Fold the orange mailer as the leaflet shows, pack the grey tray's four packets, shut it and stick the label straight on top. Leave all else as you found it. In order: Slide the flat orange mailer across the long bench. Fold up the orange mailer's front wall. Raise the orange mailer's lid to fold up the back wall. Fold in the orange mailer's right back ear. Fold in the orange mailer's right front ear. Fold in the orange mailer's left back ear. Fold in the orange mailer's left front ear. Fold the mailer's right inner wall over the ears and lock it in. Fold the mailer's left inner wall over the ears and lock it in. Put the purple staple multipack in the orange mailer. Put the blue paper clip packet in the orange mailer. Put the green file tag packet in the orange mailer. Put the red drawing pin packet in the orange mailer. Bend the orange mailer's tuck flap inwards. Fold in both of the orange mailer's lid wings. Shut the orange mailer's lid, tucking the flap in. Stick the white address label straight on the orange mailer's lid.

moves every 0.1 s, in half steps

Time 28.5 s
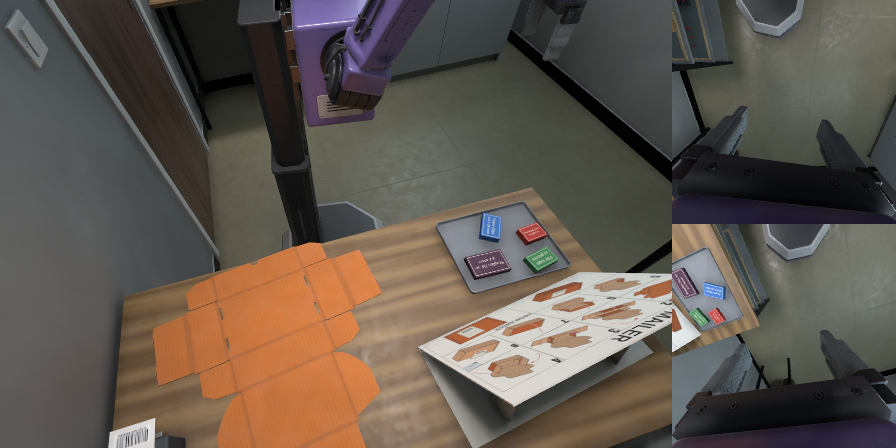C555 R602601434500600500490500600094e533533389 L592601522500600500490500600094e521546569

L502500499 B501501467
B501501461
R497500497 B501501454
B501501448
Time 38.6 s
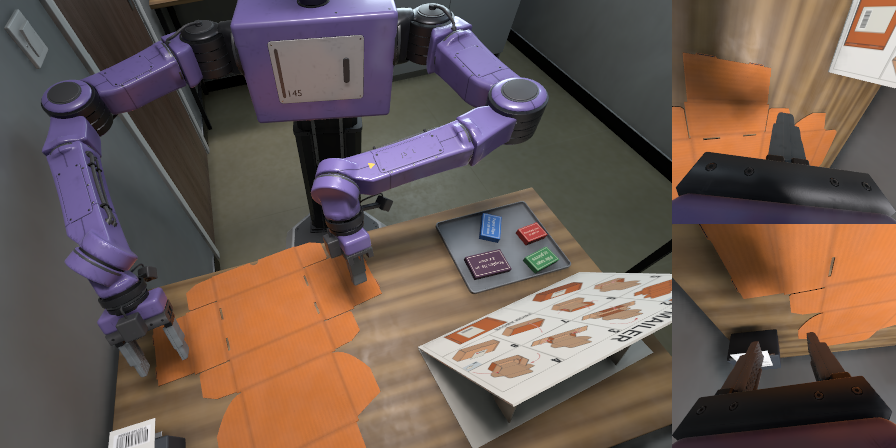C555 R414660288522583448592500540052e368598392 L503661327516591463536459416000e572599378

R512592461501502502460 L514592457500502500500e490558500
R511594470501502502460 L510592465e487548500
R506592482501500502478 L508592478e488544502
R502572490 L504572489e488538502
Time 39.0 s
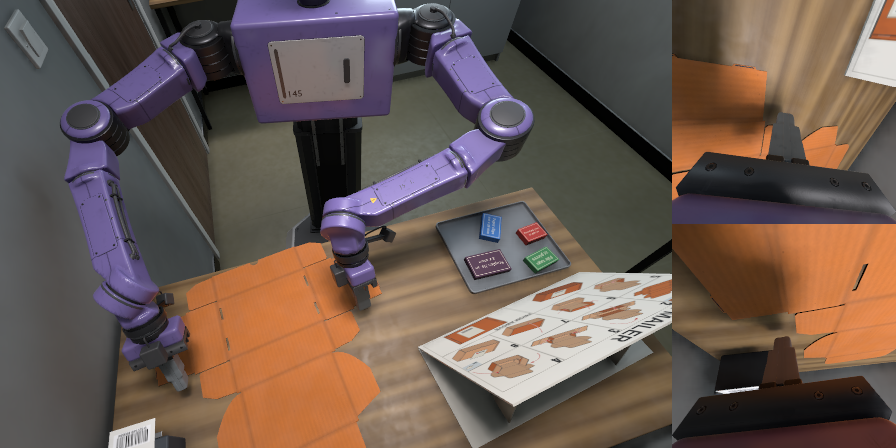C555 R416675283521583449592500539000e376605386 L505676321516592463536460416000e570608378

R499548496 L502550496
R500530500 L502530499
R501522502 L500520500
R501516502 L500514500
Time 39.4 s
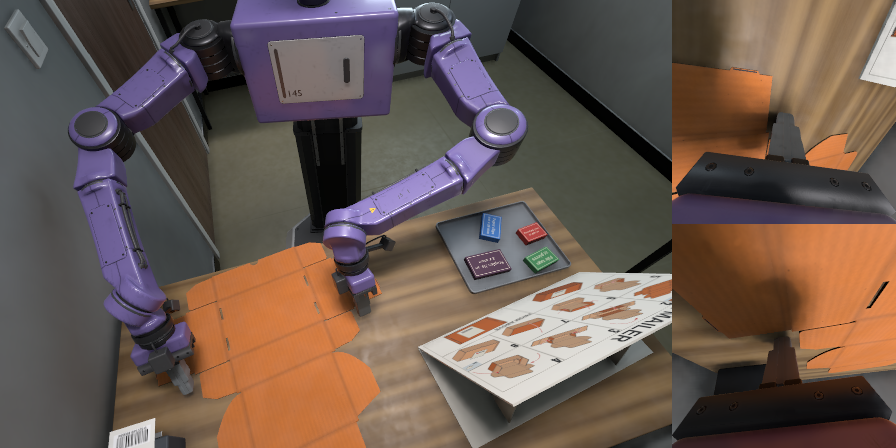C555 R416682282521583449592500539000e378608385 L505683320516591462535459416000e569612378

R500512500 L500510500
L500510500
hold
hold
R495506509 L495504509
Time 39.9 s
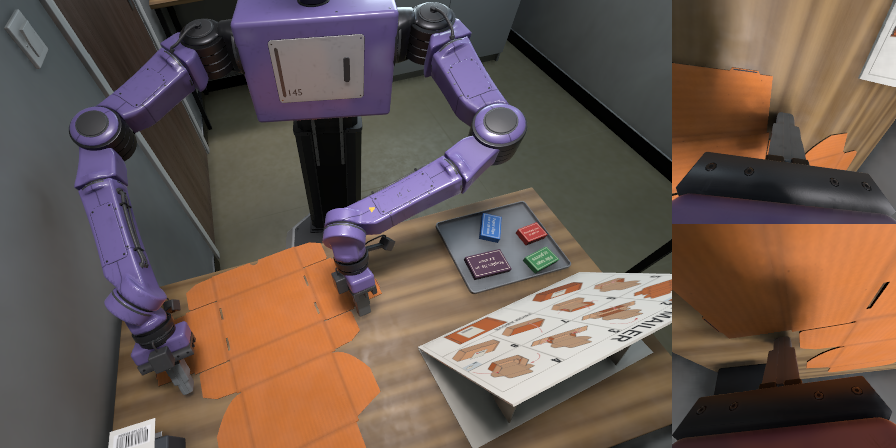C555 R416682282521583448592501539000e378608385 L505683320516591462535459416000e568612378

R494500521503502500500 L494498518
R499498540503508500500 L507498518503508500500
R509498560502516499500 L526498512501516502500e538502515
R523498577500522500500e463484533 L550498500500522500500e555502522
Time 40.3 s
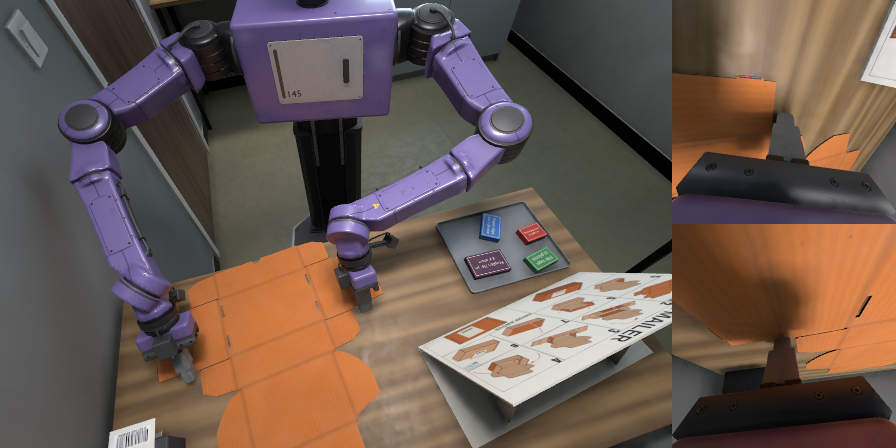C555 R416682289519583447594500533000e373606388 L507683322514591461530459414000e571611379

R534498588501528502500e464488535 L563498492500528500500e567500530
R543500599501534502500e470494533 L569498487500534500500e571496535
R548502608502538499500e475498529 L569498487500538500500e573494541
R551502611502536499500 L566500489500536500500e564494540
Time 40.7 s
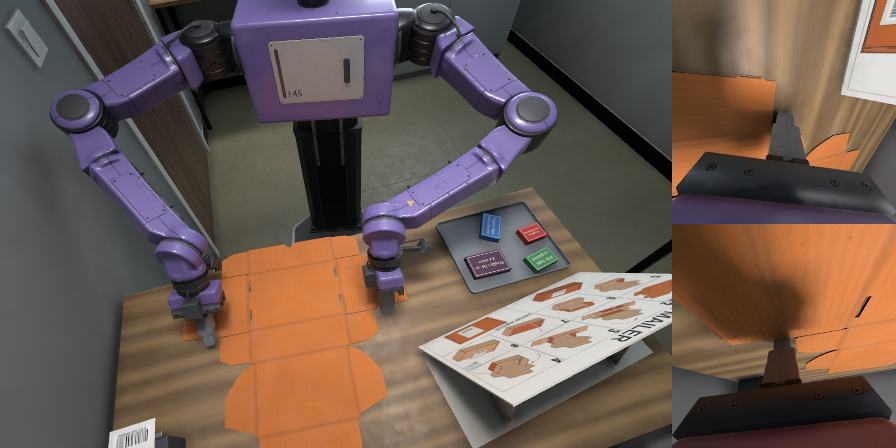C555 R423682305508583445599501515000e367604394 L518683321506591460514459410000e584611386

R548500605500534500500 L558500491500534500500e555496538
R544500591500530500500 L546500493500528500500
R539500572500524500500 L536500493500524500500
R524502545502514499500 L523500496
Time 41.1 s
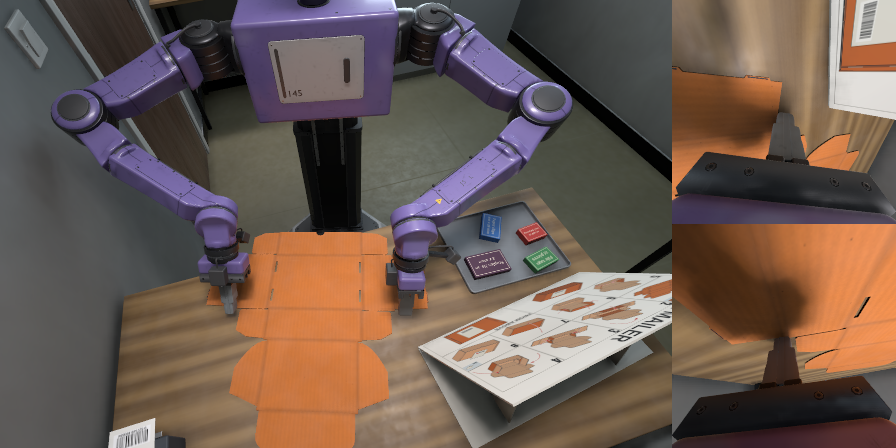C555 R431682323497583444600500495000e366605395 L528683319498591459495459409000e592610392

R511500519 L510498497
R501492502 L501488494
R498480491503500500500 L498478491
R498462491516500500500 L498460494
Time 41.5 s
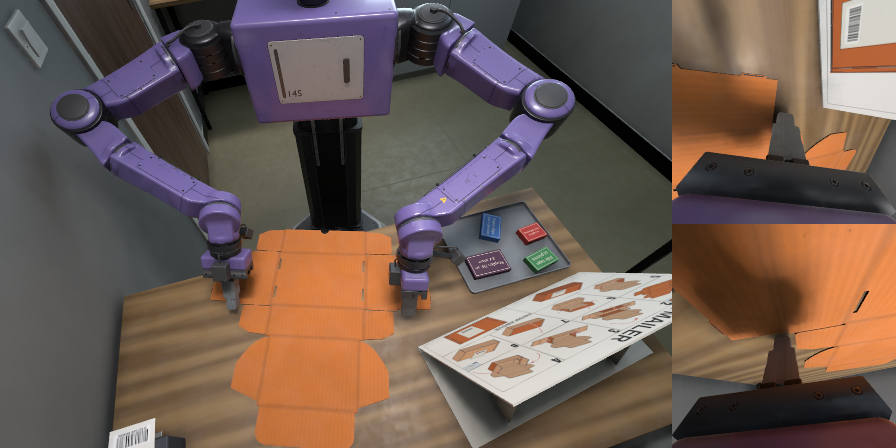C555 R432681324497583445600500494000e367605395 L528681318498591459494459409000e593609392

R499452496527500498500 L500450500
R501462502524500498500 L501460504
R503480503514500499500
hold
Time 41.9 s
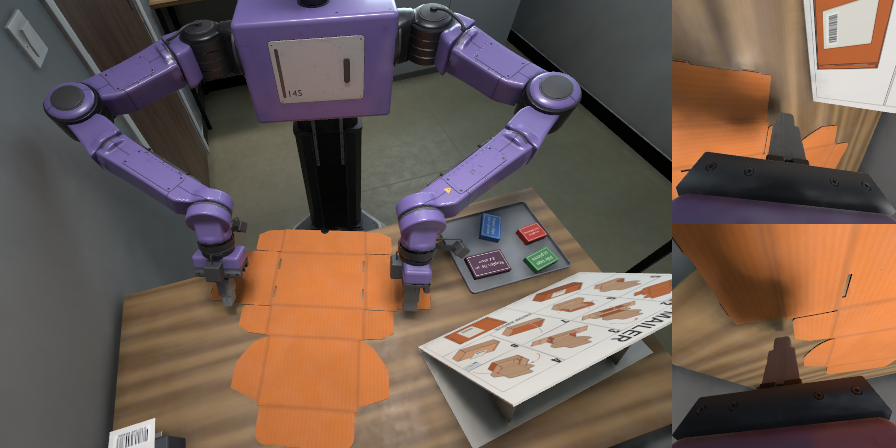C555 R432674324497590456600500494000e367600394 L529674319498591459495459409000e594606392

hold
hold
R548500520517500499540e529500469 L469492541500500500540e501502502
R595498543537500498540e560494440 L438486585500500500540e499500498
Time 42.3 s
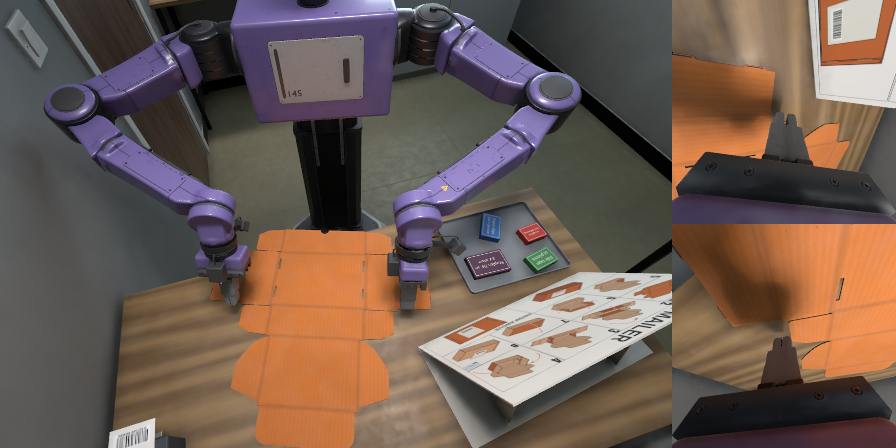C555 R436674326498592462600500494016e368600392 L525674322498591459494459409019e594606392

R631498558550500498540e587490420 L415480614500500500540e491500492
R634502558551500496540e601494421 L415482620500500500540
R630520551547500497540e607504429 L412484620500500500540
R618542542540500495525e603522443 L409486619500500500521
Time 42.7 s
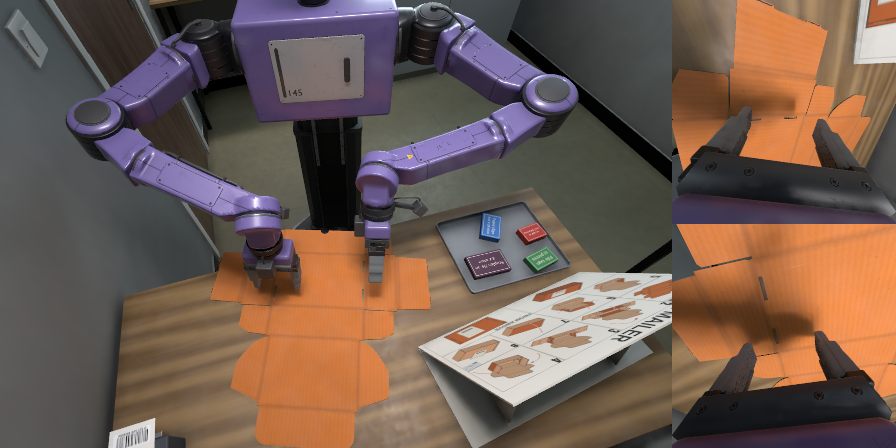C555 R460676336499600492600501494093e386599378 L510670344498591459495459409093e591605390

R579548526526500497500e574530464 L406494619
R537542511 L407504613
R507534502 L414528603
R498528501 L428546586
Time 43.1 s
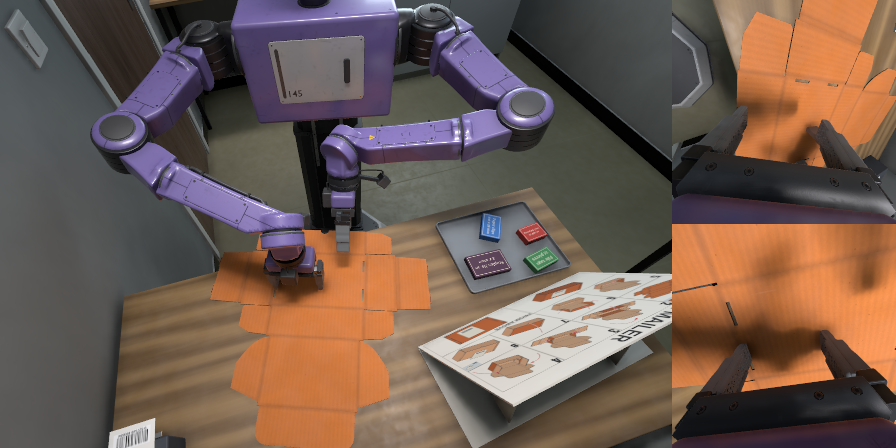C555 R468683338500600500600500493094e396603374 L495671361498591459495459409094e579606382

R497524500 L457542554
R499522498 L482522525e476518494
R499524498
hold
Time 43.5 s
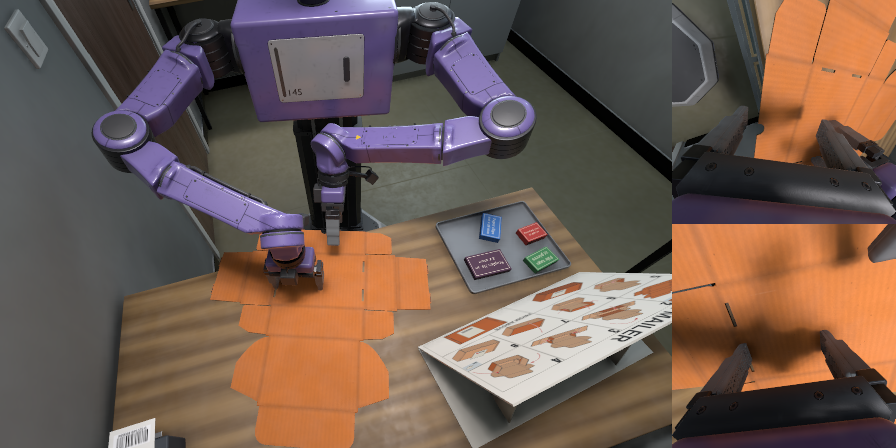C555 R468683338500600500600500493094e396604374 L489676369498591458495458409094e572609379

hold
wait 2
L501502492
L501502489
hold
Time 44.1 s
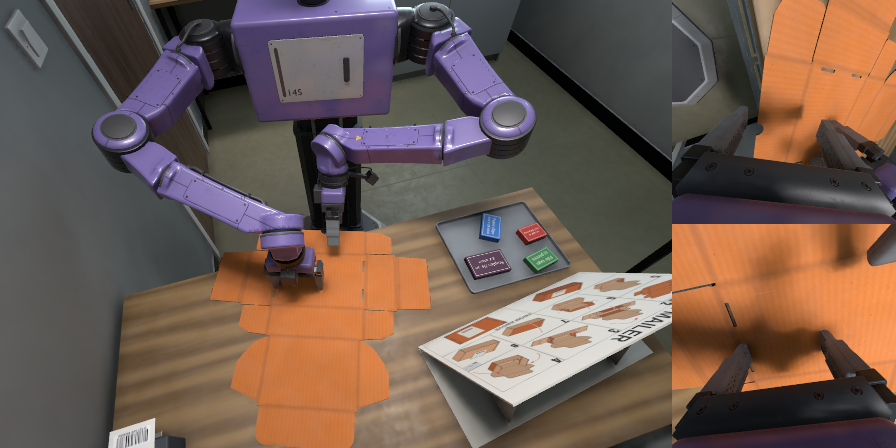C555 R468683338500600500600500493094e396604374 L489676368498591459495459409094e572609379

hold
hold
L501520494497500500500
L501536494490500500500
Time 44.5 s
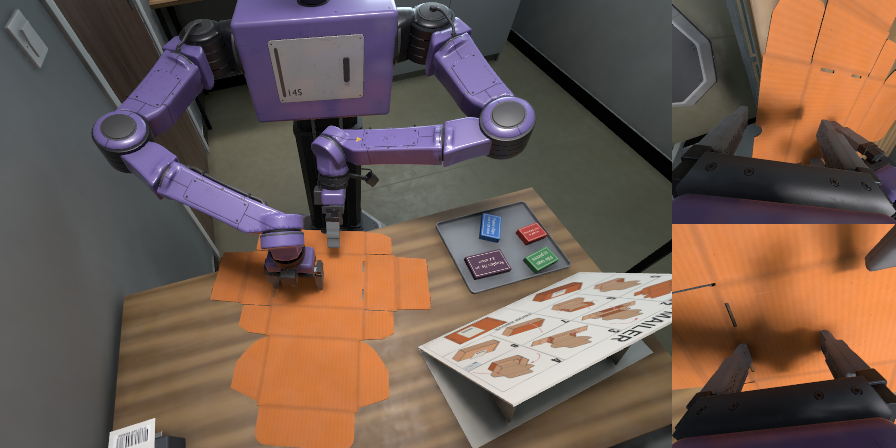C555 R468683338500600500600500493094e396604374 L489678368498591458495458410094e572610379

L501540489487500500500
L499530480486500501500e495524504
L499516467490500500500
L498506460
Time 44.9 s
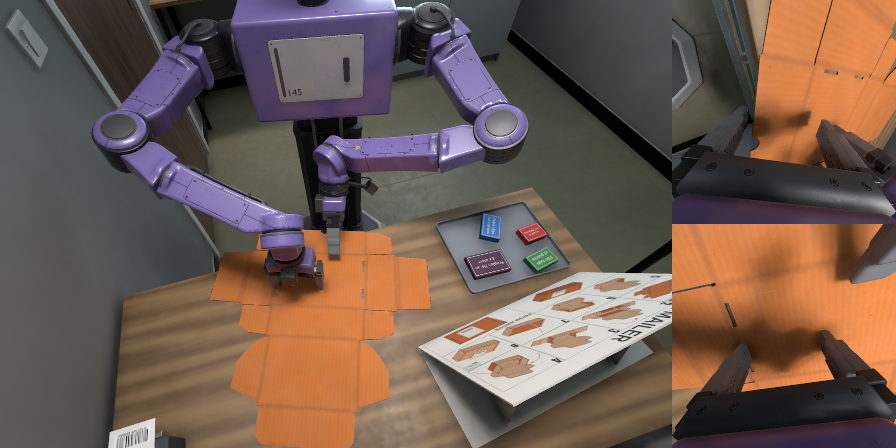C555 R468683338500600500600500493094e396604374 L489683364498587450495450413094e571613380

L500490466
L506476479
L512458480
L520446473e531470506
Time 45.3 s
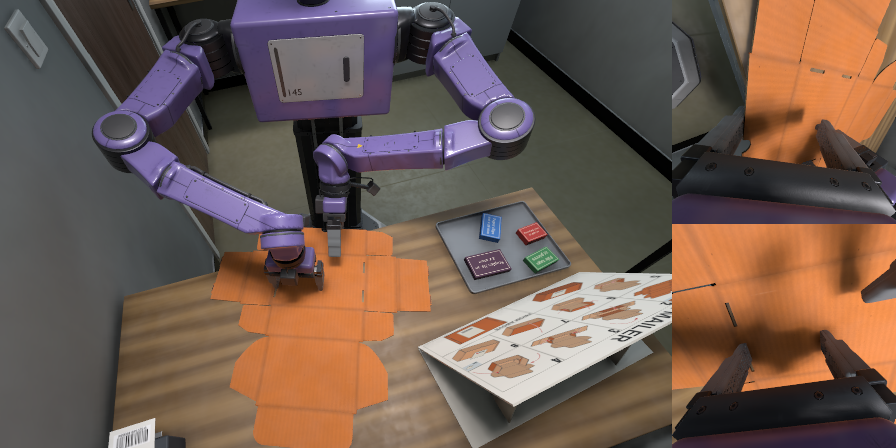C555 R468683338500600500600500493094e396604374 L490679362497587451495451413094e572610380

R498524501 L524436460e536466509
L526434447497500500500e536468512
R497524503500496500500 L523436437486500501500
L518446431473500502500
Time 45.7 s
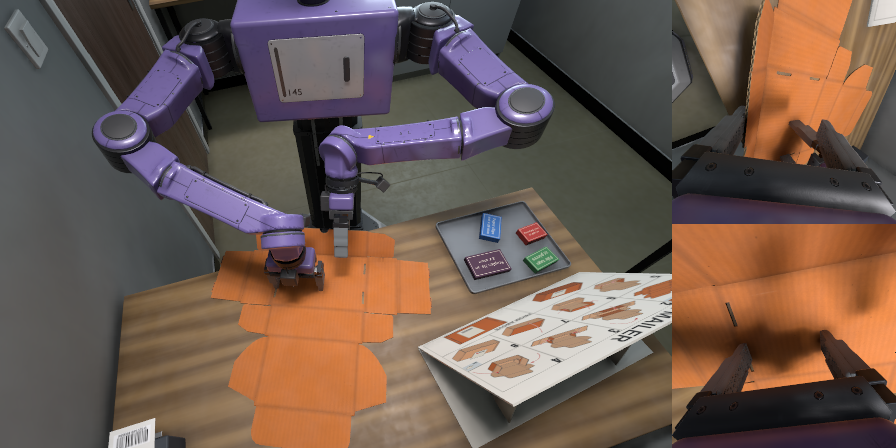C555 R468683338500600499600500492094e396604374 L494667353497585447495447415094e578605381

L511462429467500501500
L505482428467500501500
L502500436473500502500e498514501
L499512449480500501500e497518500
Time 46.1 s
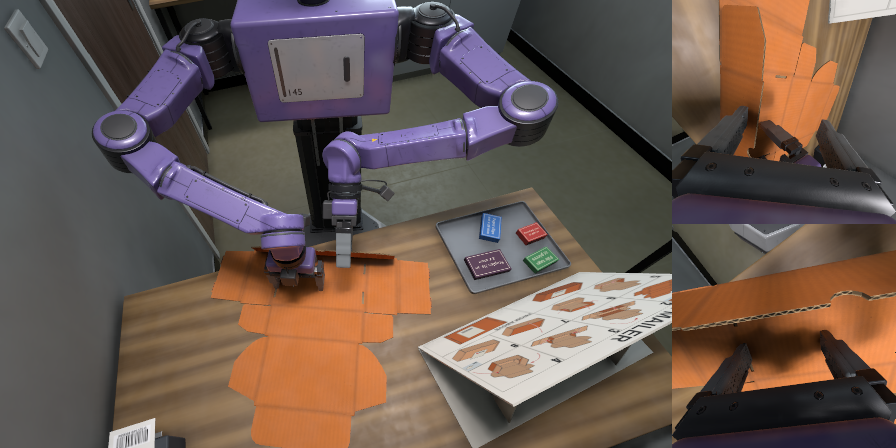C555 R468683338500600499600500492094e396604374 L495663342496574433496433426094e579604382

L499518462487500500500e494518499
L499518470
L501514479
L501508489502500499500
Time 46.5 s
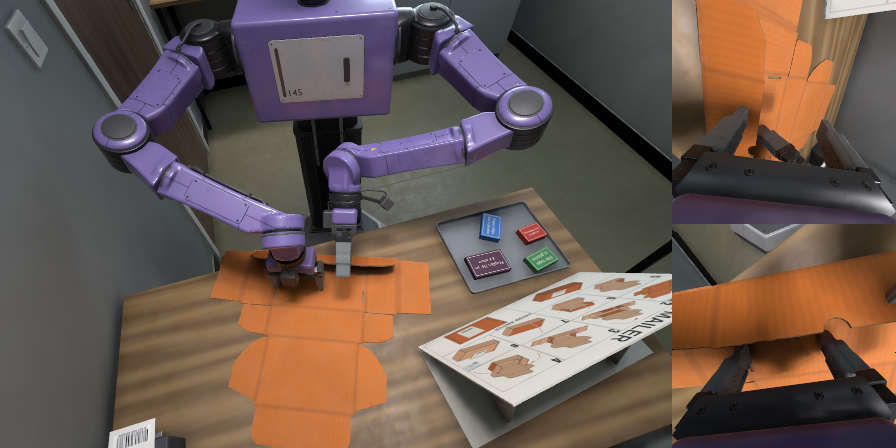C555 R468683338500600499600500492094e396604374 L495666338495571430495430429094e579606382

L507496505512498498500
L511486519526498497500
L515486537536500496500
L516494547541500497500e516480507
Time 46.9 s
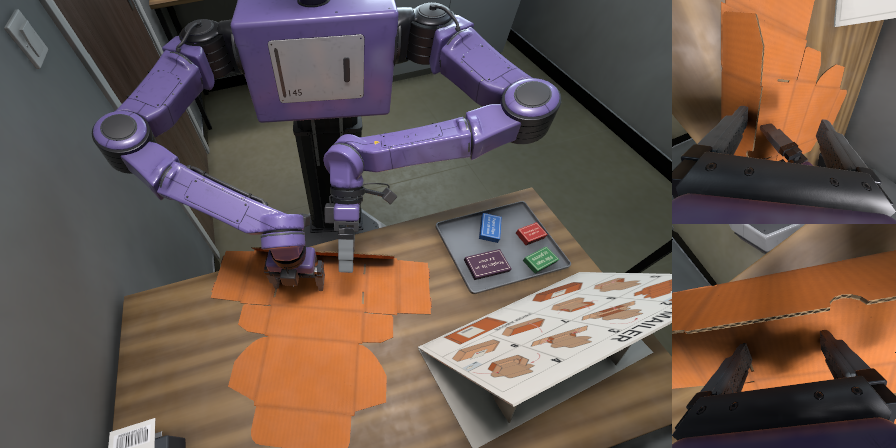C555 R468683338500600499600500492094e396604374 L497664343497582442495442419094e580603382

L515510553544500497500e514492507
L514524558543500496500
L512542574530500496500
L508550582e507520505
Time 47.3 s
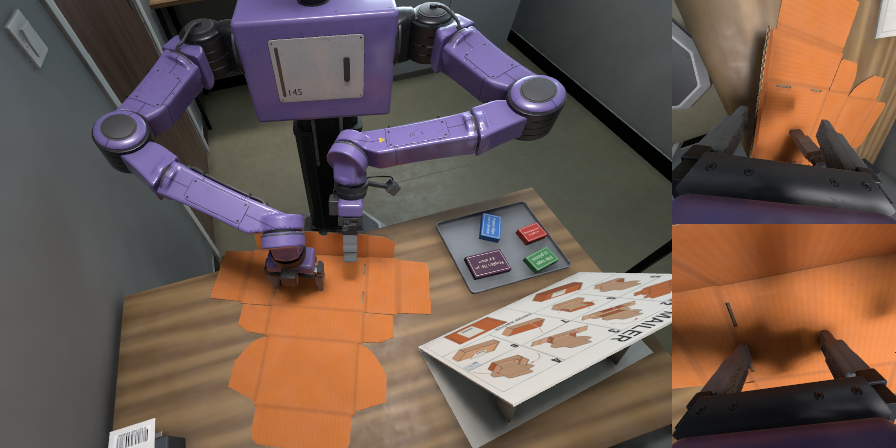C555 R468683338500600499600500492094e396604374 L499668355498592462494462408094e582602383

L506544560e504524505
L502530527e504514502
Le500506500
hold
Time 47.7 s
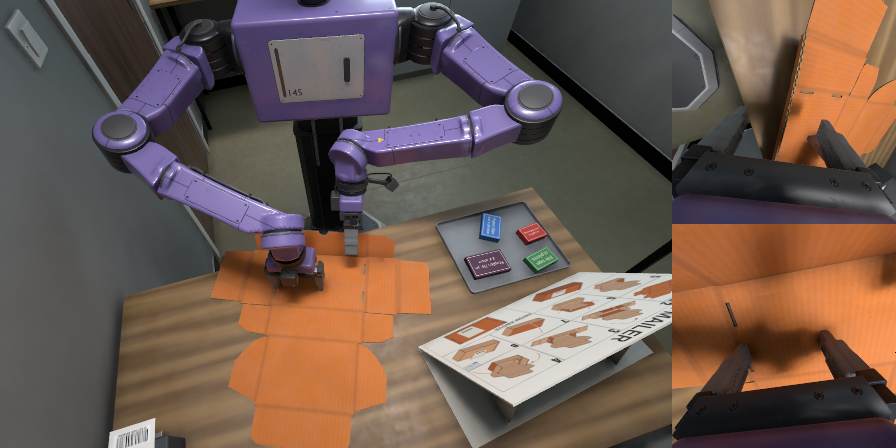C555 R468683338500600499600500492094e396604374 L500673361498593462494462408094e583605384

L499502496
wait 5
L499502498
hold
hold
hold
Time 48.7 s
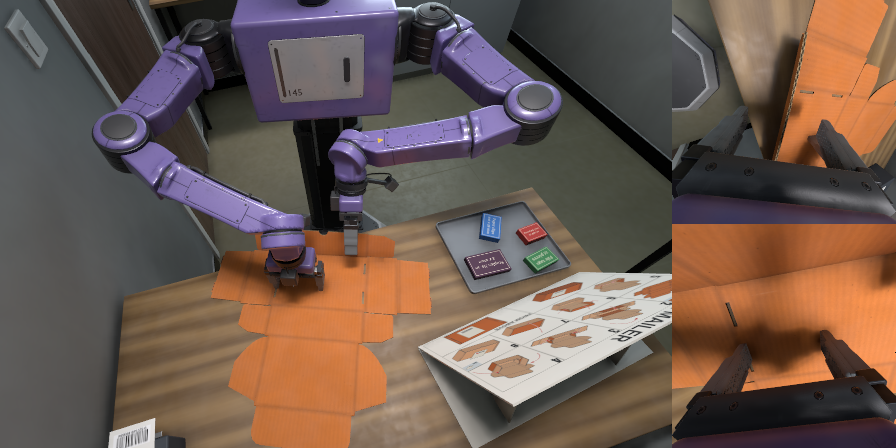C555 R468683338500600499600500492094e396604374 L499673361498593463494462407094e582605384

R497488503e494498502 L502502493501504502460
R496450501e485478504 L507502489501506502460
R492412496497498497500e475458508 L507500489500504500460
R486392493496500493500e466450515 L503498497500502500460
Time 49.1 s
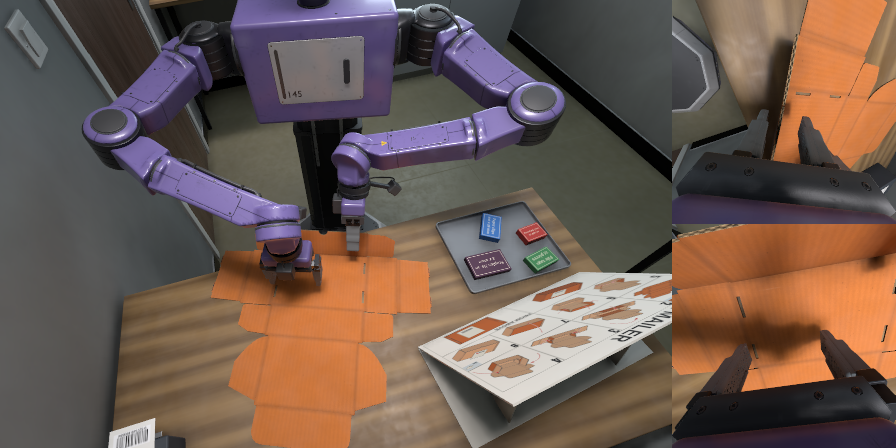C555 R467674338501600499600499493094e394600374 L500673359497593463492463407027e584605385

R479394487490502482500e445458528 L501498502500502500460
R468408477487506472500e425480541 L498500501500500500485
R457430460485508466500
R447450445485508463500
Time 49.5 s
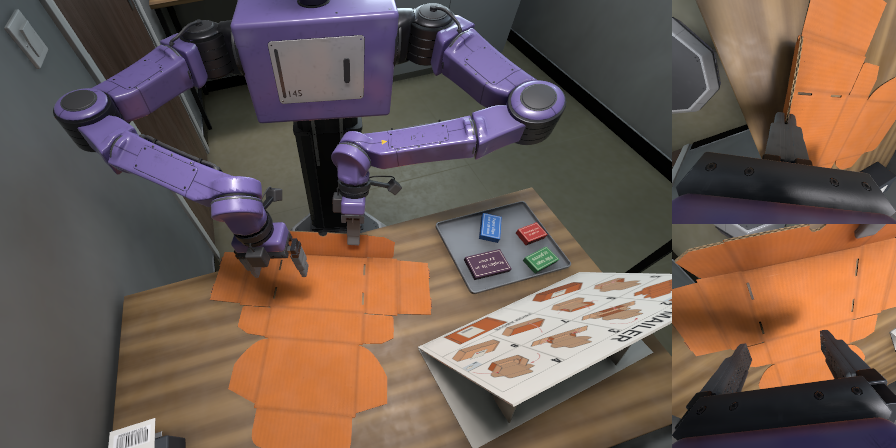C555 R461658333518598491598481490094e382595381 L500673359497593463492463407002e584605385

R439472433483508464500 L500502500500500500500
R438484429482508463500
R437492425482508463500
R437496425482508463500e459536544 L500498500
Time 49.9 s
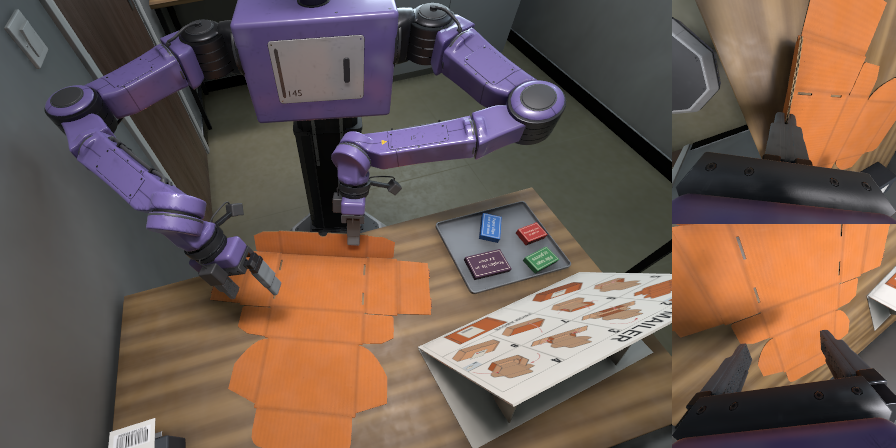C555 R450654319540590480590458489094e371599390 L500673359497593463492463408002e584605385

R436496420482510463500 L502488496504500499500
R440498415482508463500 L504472489510500500500
R448502406481508464500 L505450478517498499500
R457512398481506464500 L509432470522496498500
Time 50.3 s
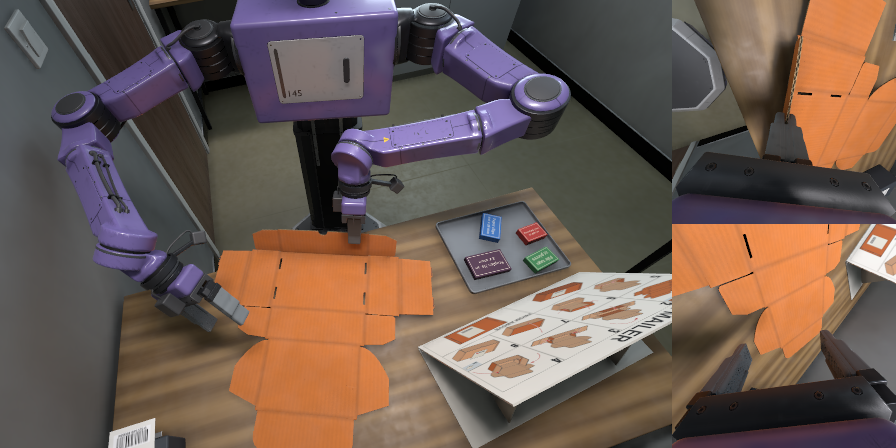C555 R440654303558575468577437491094e367605394 L501667357498595470492470405002e584602385

R477534400482506463500e533558478 L509420464524496498500e497454497
R496556404483506464500e550574469 L508418465524496498500e495458494
R516580422484506469500e561582470 L505432472522498498500
R528584440487506472500 L505452481516498500500
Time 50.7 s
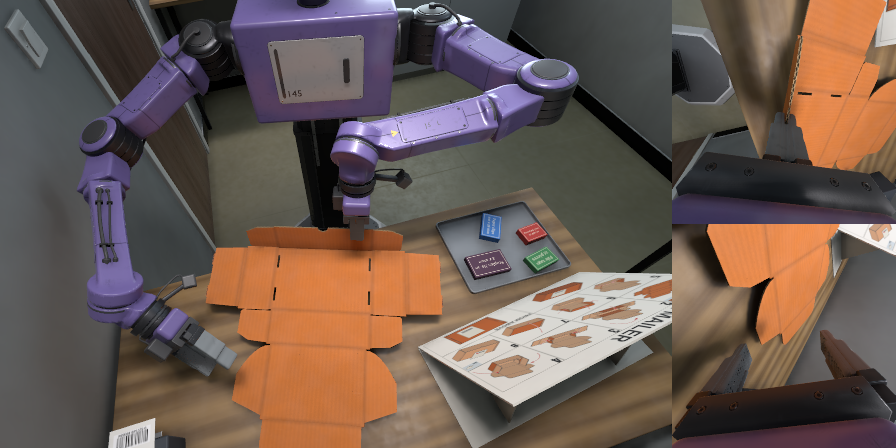C555 R439665287571558460562421495094e375617389 L502653351499599484493484402002e583594384

R537560467492504468500 L504474489
R543526486495502463500
R553502495496502457500
R564496496496502457500
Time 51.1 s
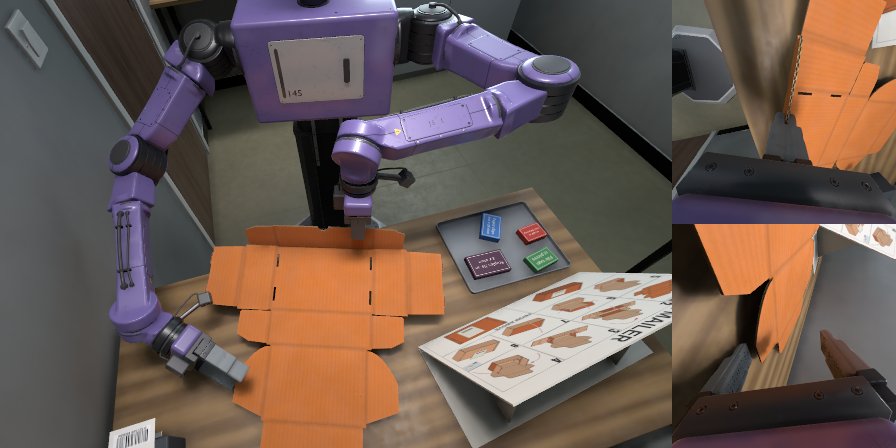C555 R447670284582538457541409497094e384627387 L503651350499599486494486401002e583592384

R573496497496500457500
R571496495497500461500
R557498497497500474500
R543498498 L497504500
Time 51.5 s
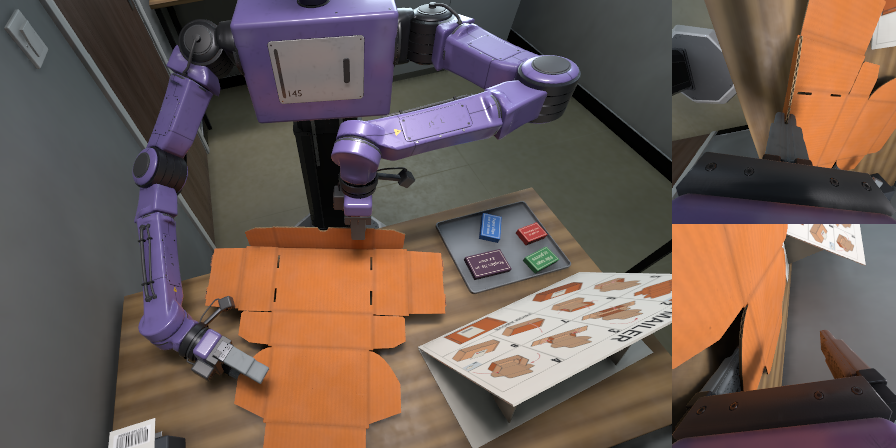C555 R457669283588521457522402499094e393635386 L503651350499599486494486401002e583592384

R520498499 L500528503
R508498501 L500558503497502500500
Re498500501 L499584506492502499500e503548500
L501592507487502500500e505556503
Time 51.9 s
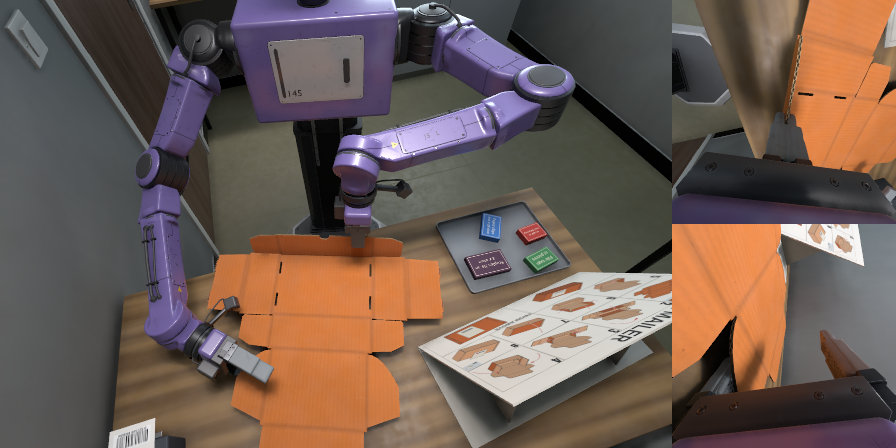C555 R460669283588519456521402499094e395635386 L503662350499599483494483402002e583596384

L501582507486500501500e504552505
L501562507487500500500
L501536504
hold
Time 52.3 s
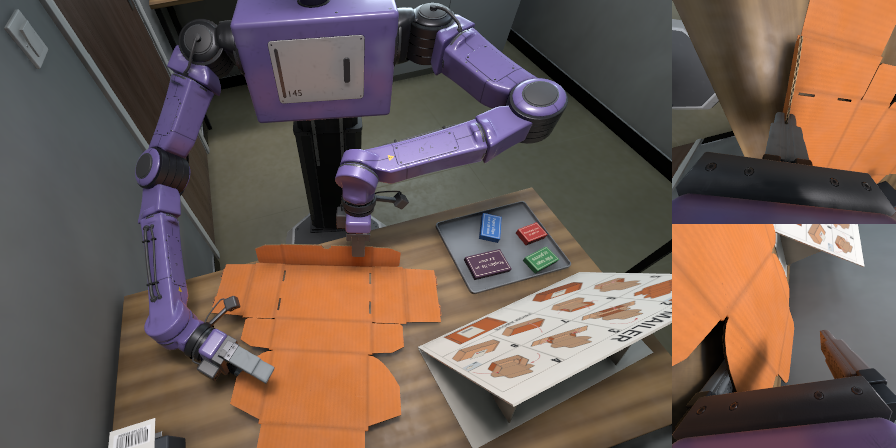C555 R460669283588519456521402499094e395635386 L503673351499597476494476403002e584604385

hold
hold
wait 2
L500498503
L501498504
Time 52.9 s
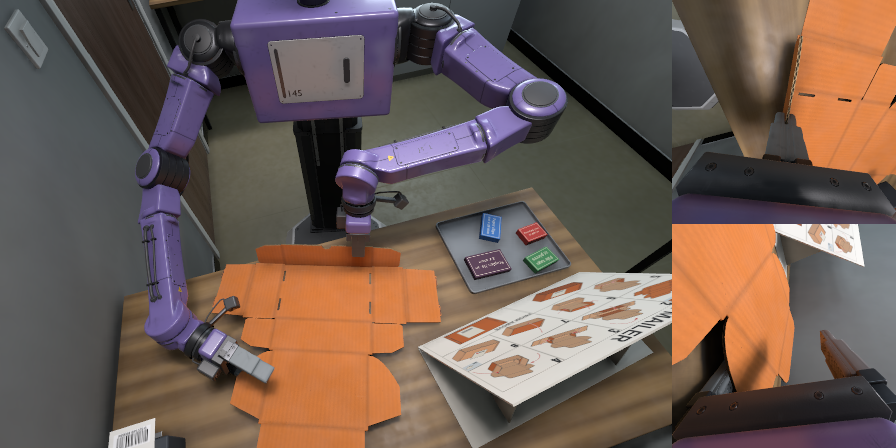C555 R460669283588519456521402499094e395635386 L503673352499597476494476403002e584604385

hold
hold
hold
L501500502500500500540
L500500500500500500540
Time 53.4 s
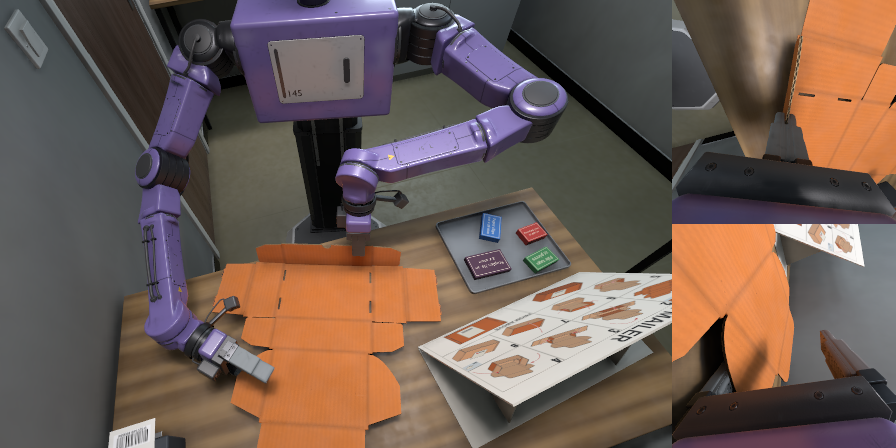C555 R460669283588519456521402499094e395635386 L503673352499597476494476403011e584604385

L500500500500500500540
L500500500500500500540
L500500500500500500540
L500500500500500500514
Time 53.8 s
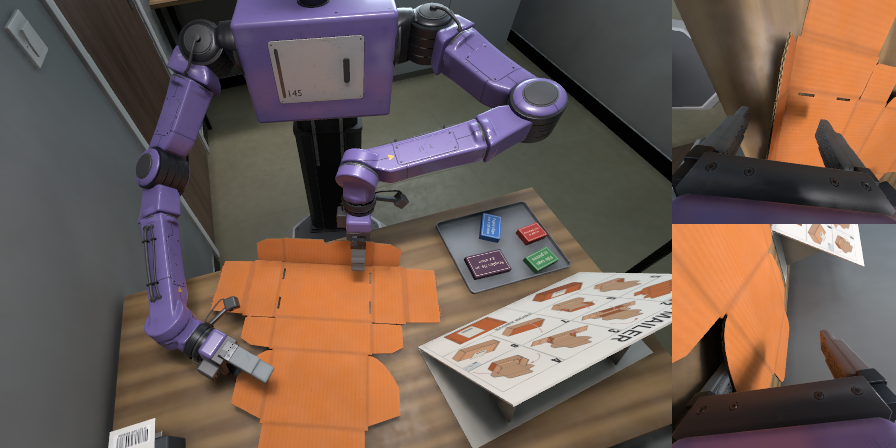C555 R460669283588519456521402499094e395635386 L503673352499597476494476403091e584604385

L500498500
L500490497512500498500
L501478494524500498500
L500458487534500498500
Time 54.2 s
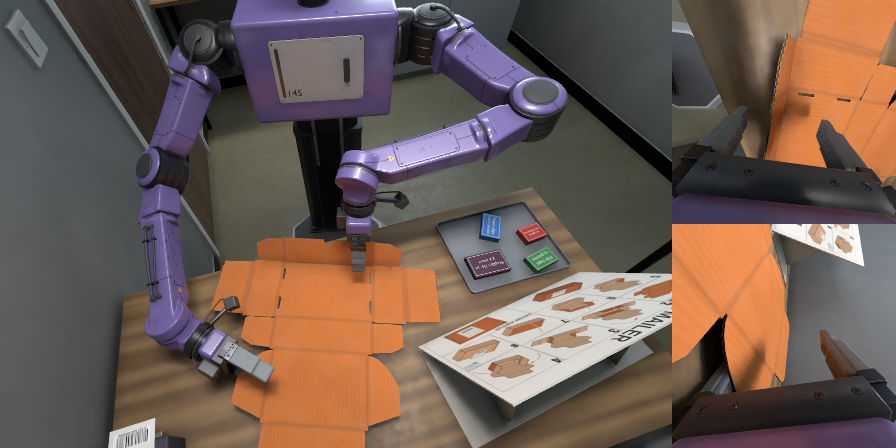C555 R460669283588519456521402499094e395635386 L503671351499598482494482402094e583602384

L497442484537498498500e477472485
L495450481527482501500
L492472481511458504500
L492492478498438507500
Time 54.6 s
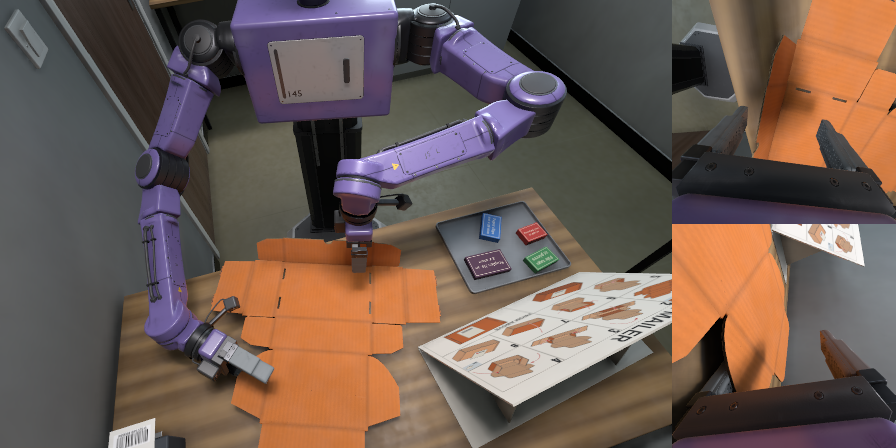C555 R460669283588519456521402499094e395635386 L502663348499600499504499400094e579597382

L492500478494432508500e496488498
L492500478494430508500e500492500
L492500478494432508500e496494498
L492500478492430506500e496490498
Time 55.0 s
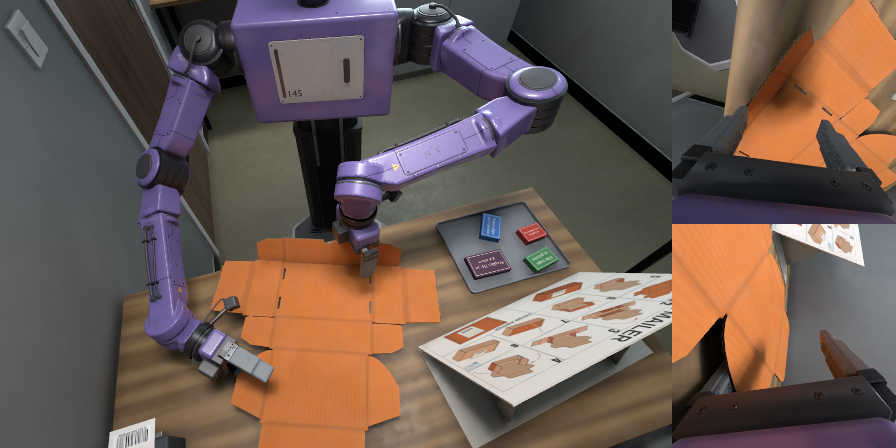C555 R460669283588519456521402499094e395635386 L501663344496600495547497412094e579595381

L494498477492432506500e492490496
L494498477494432508500e492490496
L494500477494432508500e488490495
L492502478494430508500e489484496
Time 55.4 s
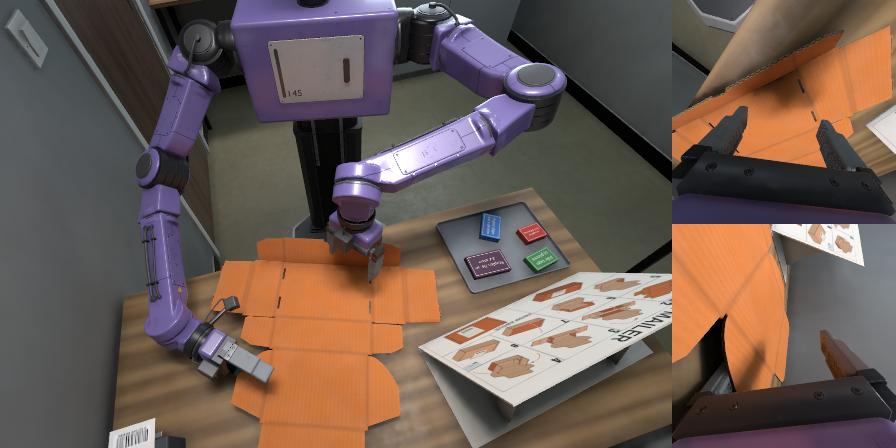C555 R460669283588519456521402499094e395635386 L500663340496599489576496435094e577593381

L492504478492430506500e485484494
L495508478489432509500e485490494
L495518478485434510500e488496495
L499554483469450510500e497520497
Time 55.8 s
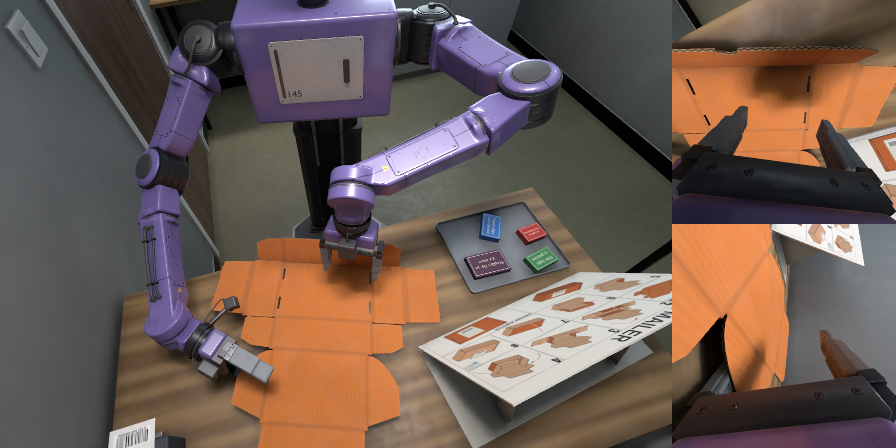C555 R460669283588519456521402499094e395635386 L499664335498598480598498479094e575591380

Re506504501 L500592487455468509500e500542497
L499596498460488508500
L497570503
L498542501491500502500
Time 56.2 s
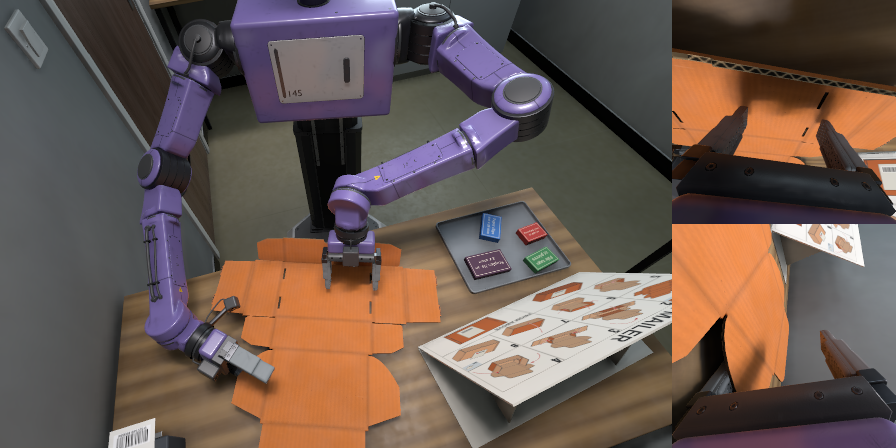C555 R460669283588519457521402499094e395636386 L498679334497591459600500494094e575598379

L500530500
L500524500
L500524503
L500522503
